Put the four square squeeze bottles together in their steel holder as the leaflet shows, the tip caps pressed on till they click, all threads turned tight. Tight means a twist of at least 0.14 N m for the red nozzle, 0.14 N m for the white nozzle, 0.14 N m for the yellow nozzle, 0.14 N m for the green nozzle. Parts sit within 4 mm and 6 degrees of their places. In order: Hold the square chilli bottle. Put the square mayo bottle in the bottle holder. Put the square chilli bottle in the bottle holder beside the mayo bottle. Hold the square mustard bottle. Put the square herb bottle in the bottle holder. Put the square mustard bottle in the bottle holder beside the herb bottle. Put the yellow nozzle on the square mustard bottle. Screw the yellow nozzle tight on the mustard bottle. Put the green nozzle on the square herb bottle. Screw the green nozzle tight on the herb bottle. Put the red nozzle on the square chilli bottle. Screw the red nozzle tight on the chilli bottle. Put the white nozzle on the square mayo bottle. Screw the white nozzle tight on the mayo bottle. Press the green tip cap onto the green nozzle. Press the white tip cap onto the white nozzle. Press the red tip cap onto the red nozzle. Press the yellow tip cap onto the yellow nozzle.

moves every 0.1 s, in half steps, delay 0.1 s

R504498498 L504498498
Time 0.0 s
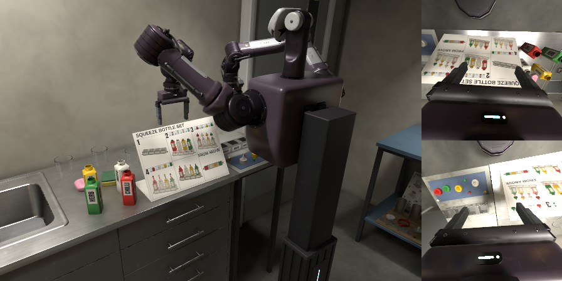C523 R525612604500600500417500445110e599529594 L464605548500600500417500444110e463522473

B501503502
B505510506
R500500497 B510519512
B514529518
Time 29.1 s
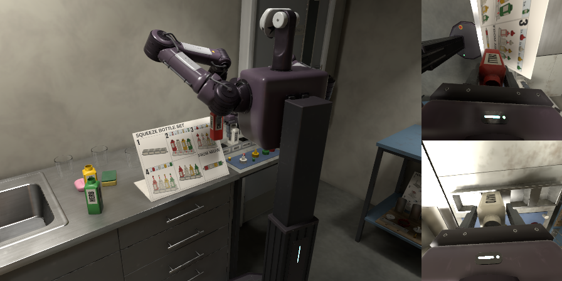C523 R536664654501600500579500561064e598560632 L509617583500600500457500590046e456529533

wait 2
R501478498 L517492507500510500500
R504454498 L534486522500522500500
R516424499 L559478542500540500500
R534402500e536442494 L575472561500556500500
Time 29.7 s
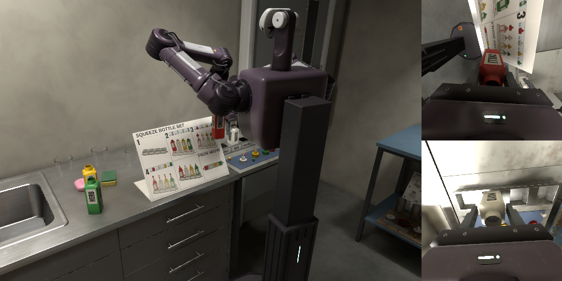C523 R535659654501600500579499561064e600557631 L512616585500600500465500594046e459527536

R566408503e563442494 L568478583502568501500
R598432504e591458493 L546492597503572500500e574482562
R615454504e605474491 L517508608501568498500e564494555
R621466503e606484485 L492518612503566500500e559504555
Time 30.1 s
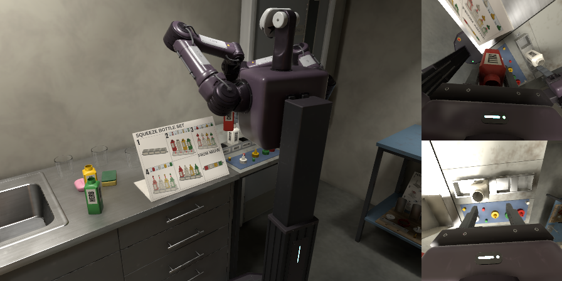C523 R549641655500600500579500561064e615546630 L525612602500600499513501599046e474522551

R619472501500500500500e607492478 L479524613503564500500e559510555
R616474502e601498471 L474526612503562500500e564518555
R606486502e586506473 L477540604503560500500e561532559
R590500501e566512476 L481558589504552501500e554544558
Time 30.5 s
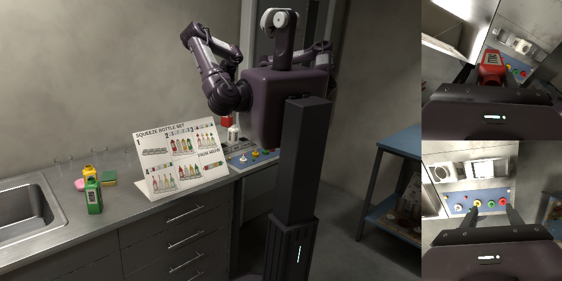C523 R575634657499600500579500561064e640543625 L523617628501600499558500581046e488523563

R553514498 L484578560504534501500
R520522497 L486590530503518500500
R501514496 L489584509503508500500e493564534
L491570499
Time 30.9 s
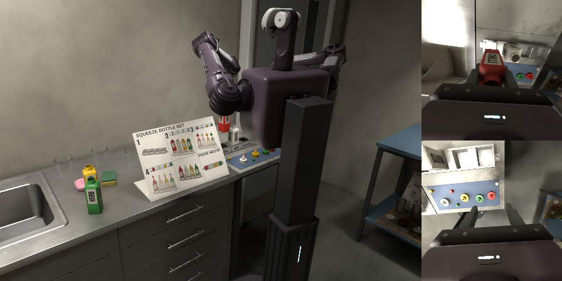C523 R589637657500600500579500561064e650546622 L521633643500600500579500561046e496534573

R496498495500500500500 L495552494
R501498496 L500538493e496540517
L502526494e495536514
L500518497
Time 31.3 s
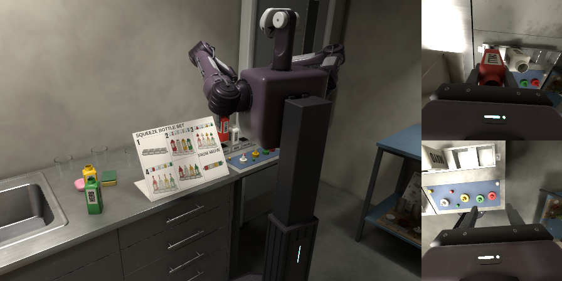C523 R588637657500600500579500561064e650546622 L520646643500600501580499560046e493543577

L497510498
hold
L498502496
hold
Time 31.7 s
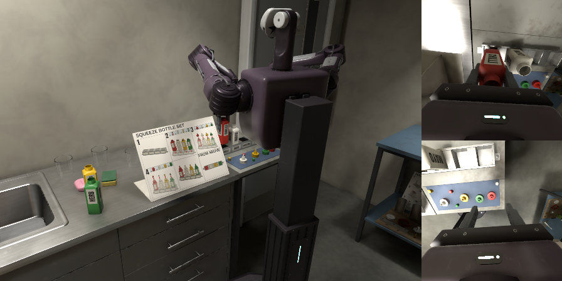C523 R588637657500600500579500561064e650546622 L520649643500600501579499561046e492546578

L501498496
hold
hold
hold
R497498498 L496498495
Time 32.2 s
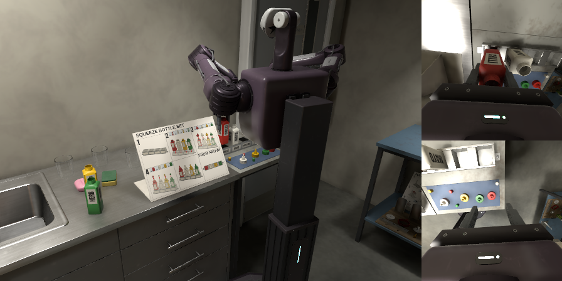C523 R588637657500600500579500561064e650546622 L520649643500600501579499561046e492546578

R495498497 L493498495
hold
hold
L501500496
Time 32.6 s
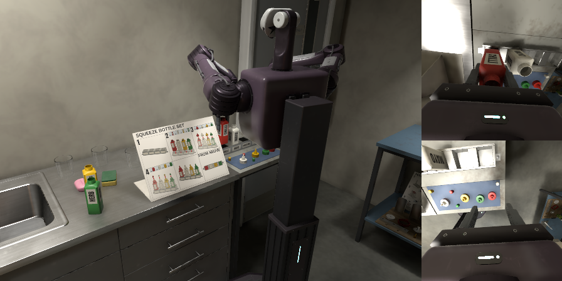C523 R588637657500600500579500561064e650546622 L519649643500600501579499561046e492546578

hold
hold
hold
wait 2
L498512496
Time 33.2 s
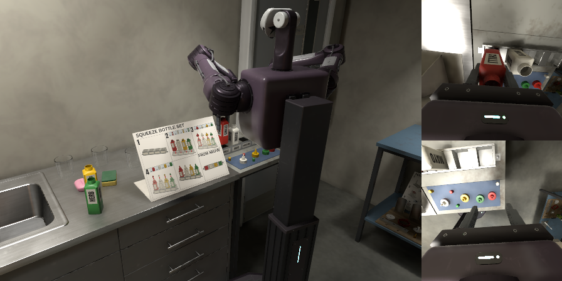C523 R588637657500600500579500561064e650546622 L520649643500600501579499561046e492546578

L498528499
L498536499e502542514
L498536496
L498536496
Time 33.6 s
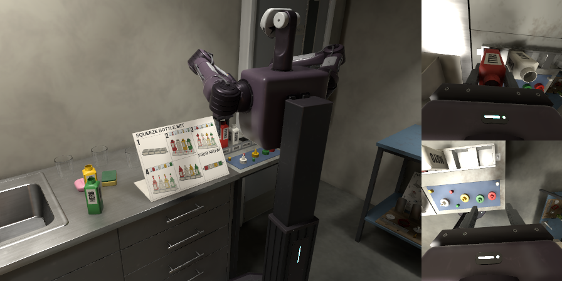C523 R588637657500600500579500561064e650546622 L520655643500600501579499561046e492550579

L498534496500500500500
L501530496
L500522497
L498512496e505520506
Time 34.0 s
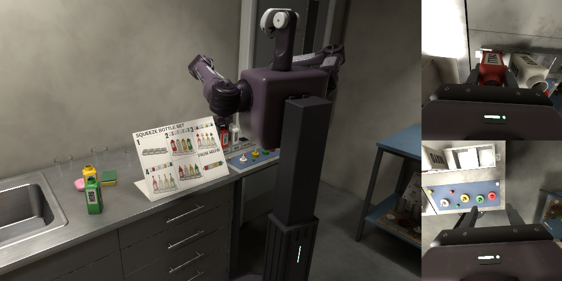C523 R588637657500600500579500561064e650546622 L520663643501600500580499561046e492556581

Le502514504
hold
hold
L498502496500500500518
hold
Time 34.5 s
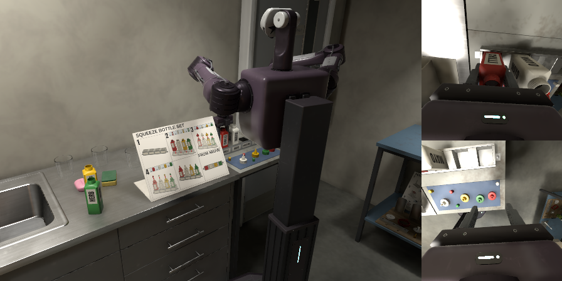C523 R588637657500600500579500561064e650546622 L520663643500600501579499561046e491557581

hold
hold
L500498497
hold
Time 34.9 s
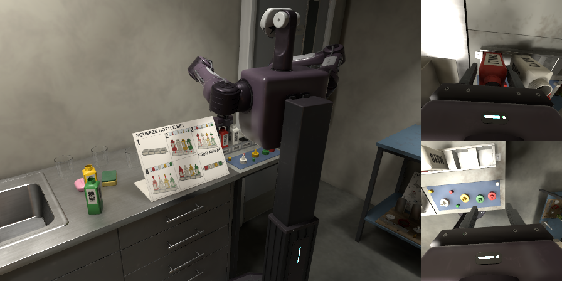C523 R588637657500600500579500561064e650546622 L519664643500600501579499561064e491558581

hold
hold
hold
hold
R482498502 L500484497
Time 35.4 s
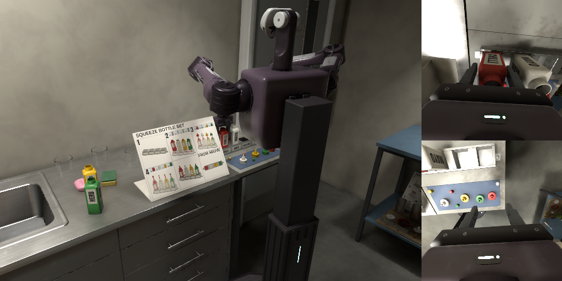C523 R588637657500600500579500561064e650546622 L520664643500600501579499561064e491558581

R464498506 L500464497
R436498514 L495436497500502500500
R416498521 L493414495498506499500
R413498522 L491402496498516499500
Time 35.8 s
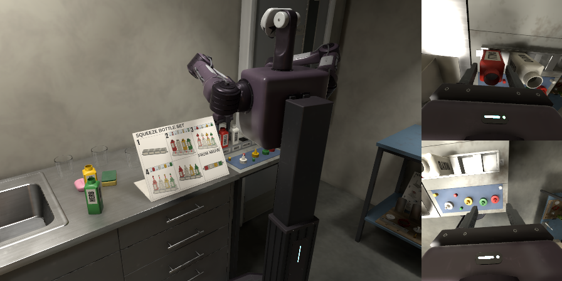C523 R580637659500600500579500561064e642545625 L520656643500600501580499560064e490553580

R424498517 L485400494500526500500
R449496510 L485412494500534500500
R472498505 L483432496499536502500
R487498501 L486454495499528502500
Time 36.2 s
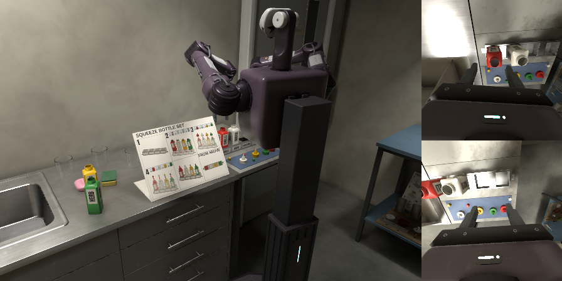C523 R564637664500600500579500561064e627545629 L517636643501600501590499545064e489540575

L492472497500516500500
L495488497500508500500
L495496497
hold
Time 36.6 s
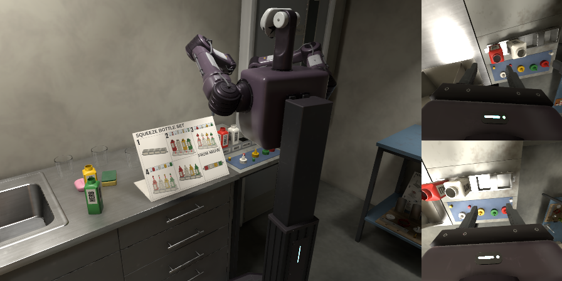C523 R562637664500600500579500561064e625545629 L515629643500600500595500531064e490535573

hold
B500501501
B499508507
B497522519
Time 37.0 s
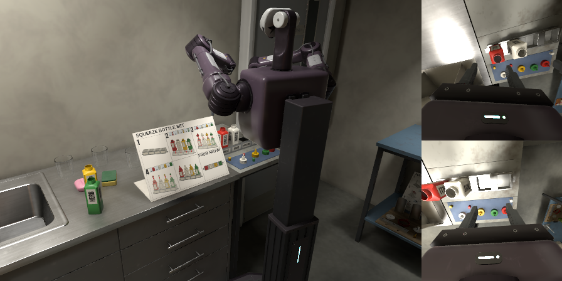C523 R562637664500600500579500561064e625545629 L514629643500600500595500531064e490535572

B495537531
B494547540
B493550544
B493548542
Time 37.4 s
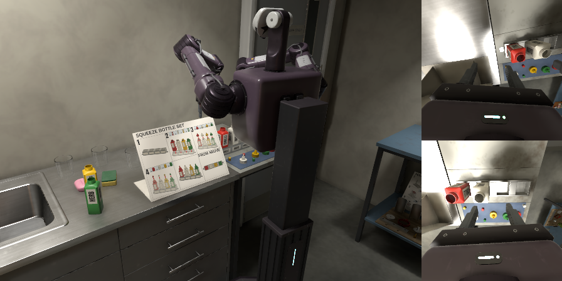C523 R539637655500600500574501567064e602545625 L493629630500600500592500539064e473535556

B495539534
B497525522
B498511510
B500509509
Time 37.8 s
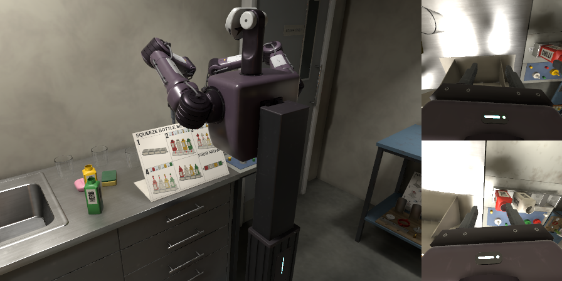C523 R507637639501600501566499575064e578545618 L464628608501600501588499548064e456535537

B502519519
B503534532
B503546541
B503551545
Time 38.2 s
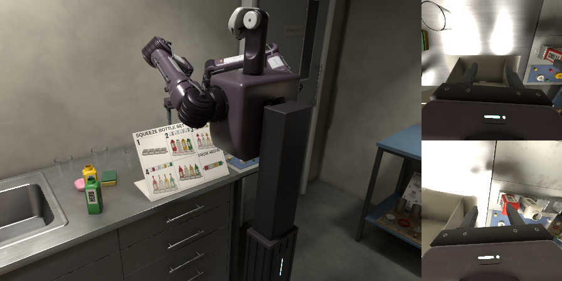C523 R498638636499600499562502578064e563545615 L457629603499600499585502553064e447535527

B503548543
B502539535
B501525522
B501510510
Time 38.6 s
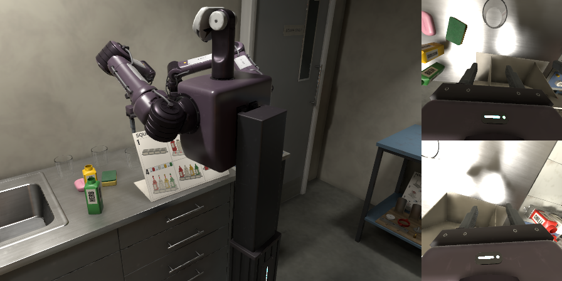C523 R458637611501600501551499586064e532545605 L421629574501600501577498564064e427535502

B502508509
R504502507 B505519519
B509534532
B512546543
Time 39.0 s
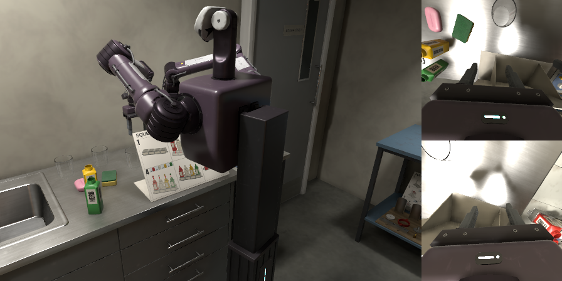C523 R454638610499600499548501588064e522545601 L419628571499600499575501566064e422535494

B513551547
B512548544
B510539535
B506525523
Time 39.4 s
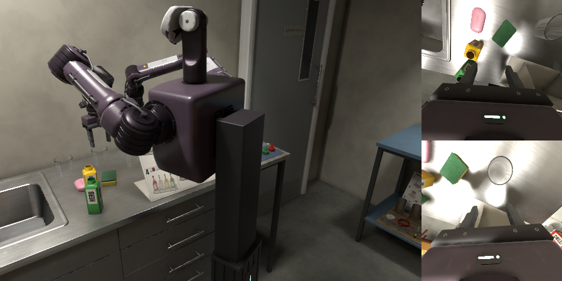C523 R413637582501600501535499594064e487545587 L384629538501600501565499576064e403535467

B502509509
hold
hold
hold
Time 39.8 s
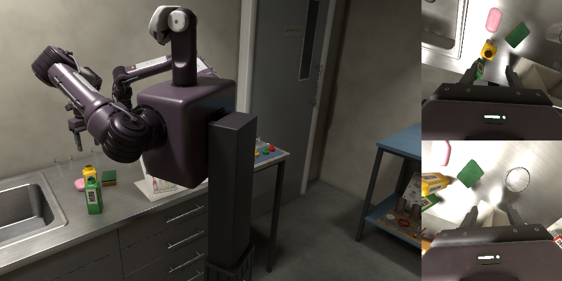C523 R408637576500600500532500595064e479545583 L380628531500600500562500579064e399535460

hold
hold
hold
hold
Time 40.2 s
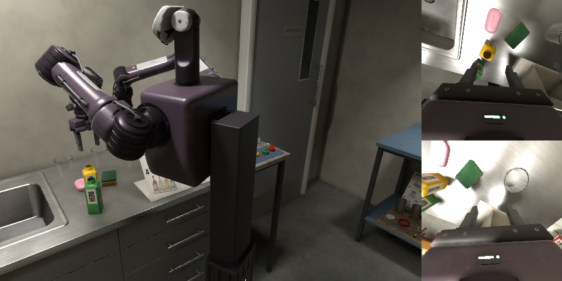C523 R406637576500600500532500595064e478545582 L379629531500600500562500579064e399535459

hold
hold
hold
hold
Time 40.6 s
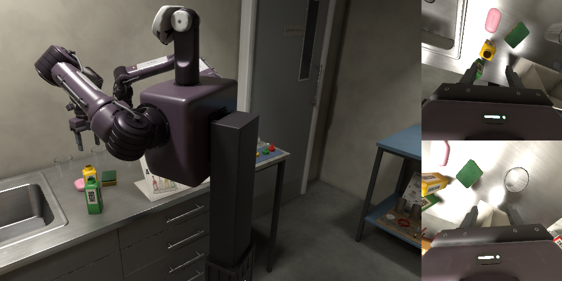C523 R407637576500600500532500595064e479545582 L380628532500600500562500579064e399535460

hold
hold
hold
hold
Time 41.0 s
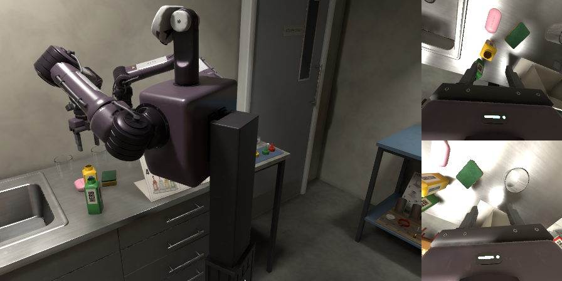C523 R407637576500600500532500595064e478545582 L379629531500600500562500579064e399535460

L500516496500512500503
L495540491500524500500
L491562488500536500500
L489576487500544500500e483546513
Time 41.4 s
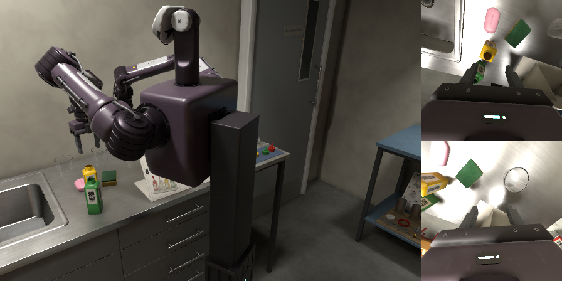C523 R407637576500600500532500595064e479545582 L379633531500600500569500573064e398537460

L491584488500540500500e478560510
L492586490502530499500e478568510
L498582494502516499500e483570513
L500576496e488568513
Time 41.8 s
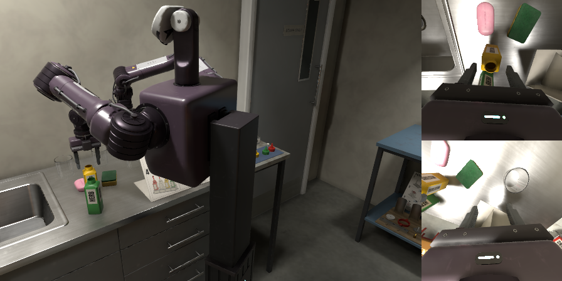C523 R407637576500600500532500595064e478545582 L377651529501600500587500550067e394548462

L503556497501500502500
L503536497
L502516495
hold
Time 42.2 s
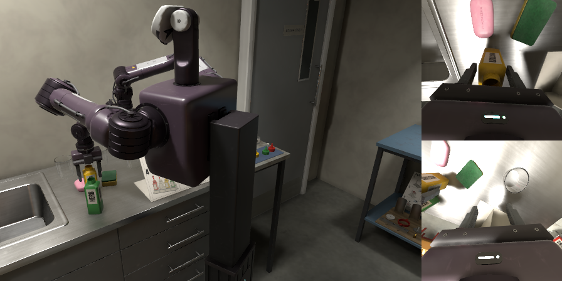C523 R407637576500600500532500595064e479545582 L377664529500600500588500548067e392558464

hold
L501498497
L501498497500500500471
hold
hold
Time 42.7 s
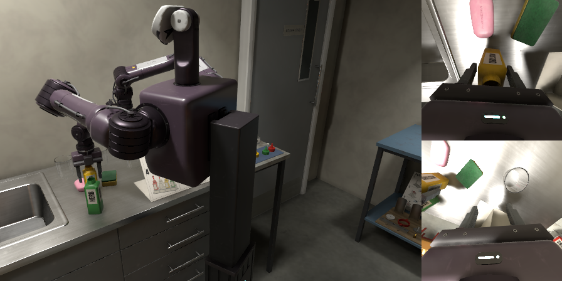C523 R407637576500600500532500595064e478545582 L377665529500600500587500548067e392558464

hold
hold
hold
hold
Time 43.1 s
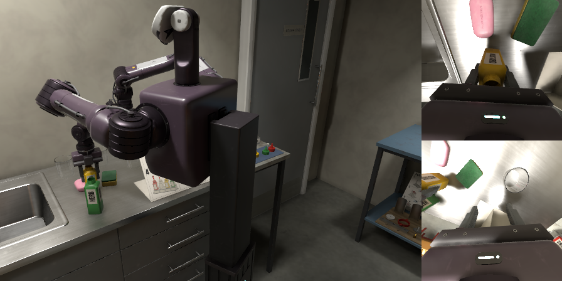C523 R407637576500600500532500595064e478545582 L377665529500600500587500548047e392558464

hold
hold
R501498497500500500503 L501478497
R502498493 L500454496
R498498477500498500500 L499420496
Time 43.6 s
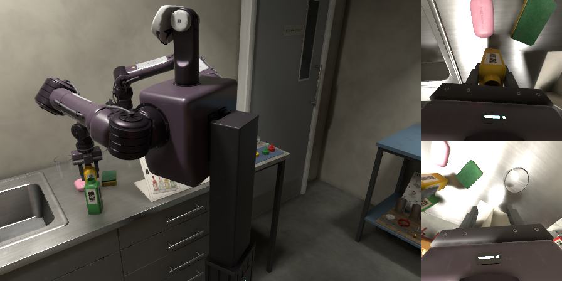C523 R407637576500600500532500595064e478545582 L377662529500600500587500548046e392557463

R493498458500494500500 L495396491
R483500427500488500500 L468394478
R477500400502484499500 L440414460
R472500385502482499500 L421452438
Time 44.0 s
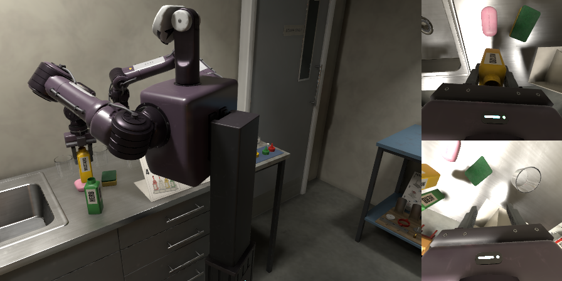C523 R405638565500600499525500597067e475545580 L372641527500600500588500548046e392546458

R470500381500480500500 L417484416e475502450
R471502383500480500500 L438498397e468504426
R472500385500480500500 L465500383
R476498383499480503500e441500439 L483498374
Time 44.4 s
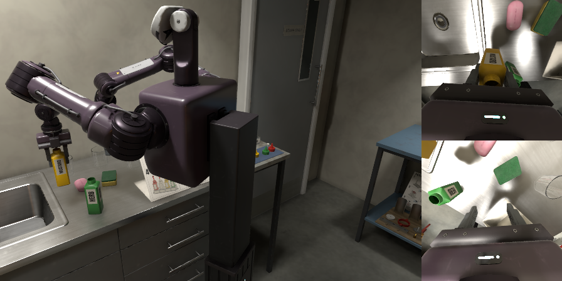C523 R397638539501600501511499599067e463545571 L356637508500600500587500548046e387543445

R478500384499482503500e443500434 L493498372e482508389
R480502396500484500500 L494498376
R479504410500484500500 L492500375
R481506426498486501500 L491498378
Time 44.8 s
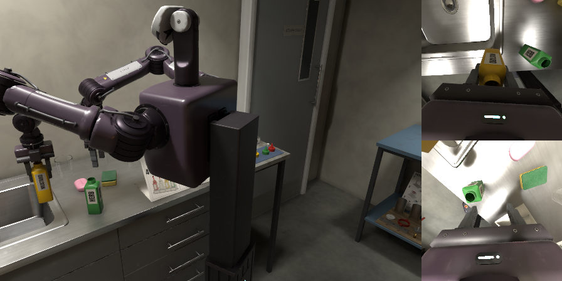C523 R392638515500600501497499600067e451545558 L354637479500600501588500548046e384542418

R487510443498490501500 L494498381
R495516463498494501500 L496498393
R500520477500496500500 L498498409
R501518491 L500496436
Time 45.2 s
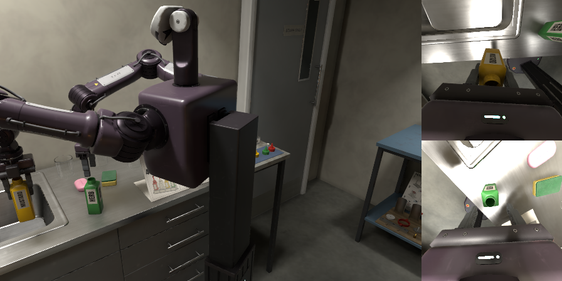C523 R389642503501600500490500600067e445547548 L351638454500600501587500548046e388544395

R502514499 L501498461e508502482
R503510503 L500498483e503496497
hold
R503500503
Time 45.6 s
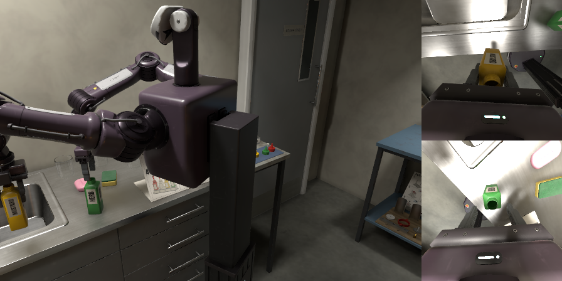C523 R389645503501600500490500599067e444549546 L351637446500600500588500548046e391545388

L504498500
hold
hold
hold
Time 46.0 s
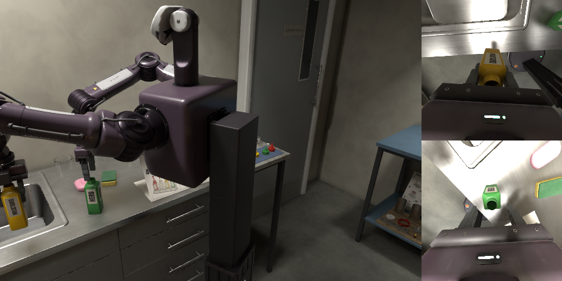C523 R389645503501600500490500599067e444549547 L351638446500600500587500548046e391545388

hold
R505500502 L503496503
R506500504 L506496504
hold
hold
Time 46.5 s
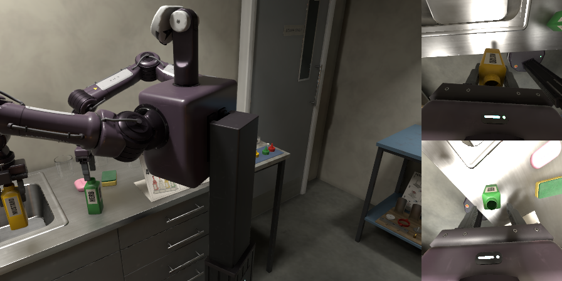C523 R389645503501600500490500599067e444549547 L351637447500600500587500549046e391545388

hold
hold
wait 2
R504522500
R504546499499498503500
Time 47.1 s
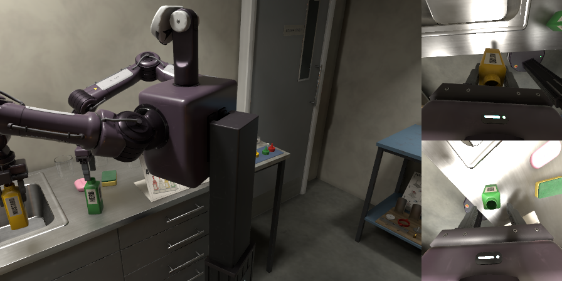C523 R389645503500600500490500599067e444549547 L351637447500600500587500549046e391545388

R502568499
R503580501
R504566500500500500500
R504542500
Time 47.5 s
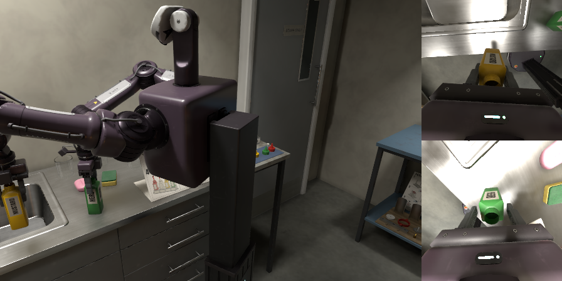C523 R389661503500600500489500599067e441557546 L351637447500600500587500549046e391545388

R504518500
R504504500
hold
hold
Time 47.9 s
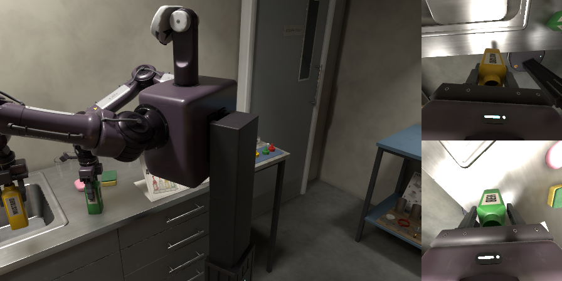C523 R389665503500600500489500599067e441561546 L351637447500600500587500549046e391545388

R503498501500500500471
hold
hold
hold
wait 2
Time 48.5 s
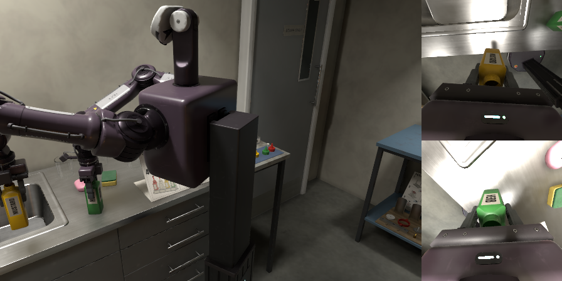C523 R389665503500600500489500599049e441561545 L351637447500600500587500548046e391545388

hold
hold
R503480501 L489492500500486500500
R503454501 L473486497500470500500
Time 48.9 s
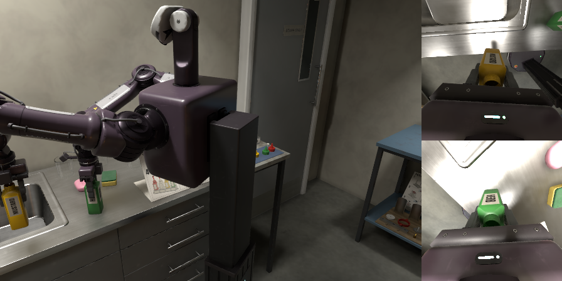C523 R389665503500600500489500599046e441561546 L351637447500600500587500550046e391545388

R503420503 L451478495500446500500
R505394509500502500500 L434470495500426500500
R505388530500508500500e525436516 L432468495498426501500
R506396557499514498500e533440526 L441472496499436503500
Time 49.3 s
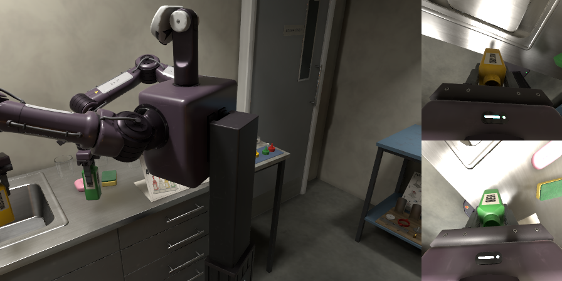C523 R389646504499600500490500600046e444552548 L338632446501600500556499583046e389545393

R509416586499520498500e542442533 L459480498499452503500
R511436605500526500500e544452537 L478488498500472500500
R510446612500528500500 L493492498500488500500
R510450612500528500500
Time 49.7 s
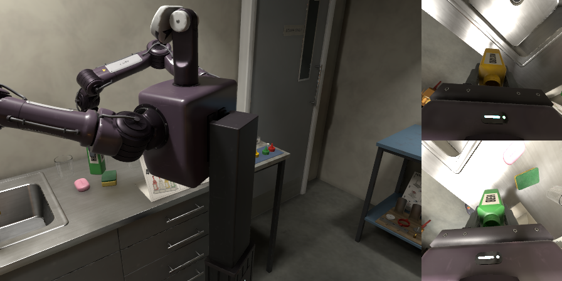C523 R390629524500600500507500600046e453539557 L329629445501600500529500596046e387545399

R508456602502526499500e534472517
R507464587502522499500e526472505
R505472560500514500500e514486503
R505484537500508500500
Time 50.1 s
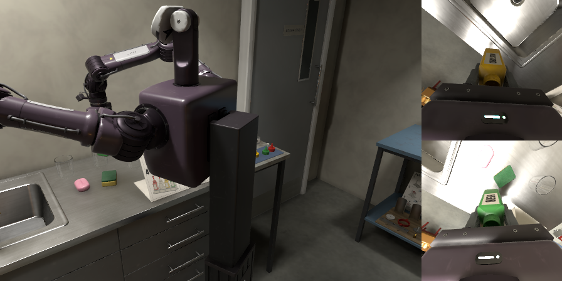C523 R391620545500600500525500597046e462533563 L330629445500600500528500596046e387545399

R505494519
hold
R504498500
hold
hold
